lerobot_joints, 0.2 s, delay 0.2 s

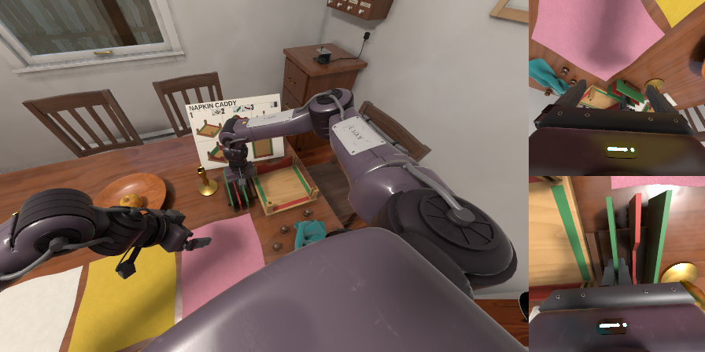R joints 85 32 -110 77 -67 1 149, 535 -198 43, 0 0 -100, 24 97 0, 5. L joints 74 44 -78 127 -72 -15 99, 388 30 184, 17 -39 -91, 92 39 0, 110. Torso joints 721. Base. Head -33 52. Camera 119 -41 675, 51 -33 -79, -54 -84 0
{"right_j1.pos": 84.9, "right_j2.pos": 32.2, "right_j3.pos": -110.2, "right_j4.pos": 76.9, "right_j5.pos": -66.7, "right_j6.pos": 0.8, "right_j7.pos": 149.3, "right_grip.pos": 5, "left_j1.pos": 73.7, "left_j2.pos": 44.3, "left_j3.pos": -78.5, "left_j4.pos": 126.7, "left_j5.pos": -72.0, "left_j6.pos": -15.0, "left_j7.pos": 99.5, "left_grip.pos": 100, "t1.pos": 721.0, "forward.pos": 0.0, "left.pos": 0.0, "turn_left.pos": 0.0, "pan.pos": -33.0, "tilt.pos": 52.0}

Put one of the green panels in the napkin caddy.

{"right_j1.pos": 86.2, "right_j2.pos": 32.9, "right_j3.pos": -109.4, "right_j4.pos": 78.3, "right_j5.pos": -68.3, "right_j6.pos": 1.1, "right_j7.pos": 149.8, "right_grip.pos": 0, "left_j1.pos": 73.7, "left_j2.pos": 44.3, "left_j3.pos": -78.5, "left_j4.pos": 126.8, "left_j5.pos": -72.0, "left_j6.pos": -15.0, "left_j7.pos": 99.5, "left_grip.pos": 100, "t1.pos": 721.0, "forward.pos": 0.0, "left.pos": 0.0, "turn_left.pos": 0.0, "pan.pos": -33.0, "tilt.pos": 52.0}
